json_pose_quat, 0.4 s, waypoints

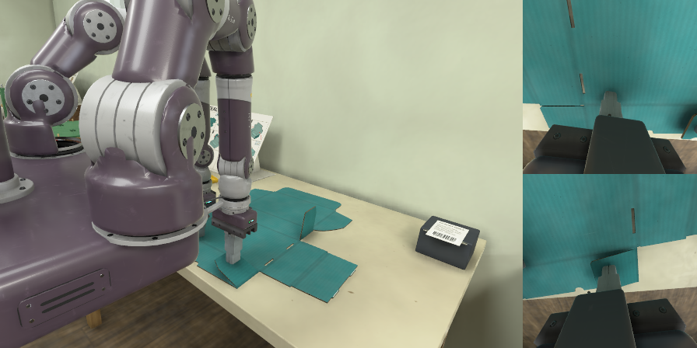R 329 -48 33, 0 0 -100, 10 -100 0, 0. L 359 122 15, 0 0 -100, -10 -100 0, 0. Base. Camera -113 -510 451, 71 63 -32, 67 -74 5
{"right": {"position": [0.329, -0.048, 0.033], "rotation": [0.002, 0.999, 0.050, 0.001], "gripper": 0.000}, "left": {"position": [0.359, 0.122, 0.015], "rotation": [0.001, -0.999, 0.050, 0.001], "gripper": 0.000}, "base": [0.000, 0.000, 0.000]}

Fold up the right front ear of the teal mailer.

{"right": {"position": [0.331, -0.058, 0.039], "rotation": [0.001, 0.999, 0.045, 0.002], "gripper": 0.005}, "left": {"position": [0.359, 0.122, 0.009], "rotation": [0.001, -0.999, 0.050, 0.002]}}
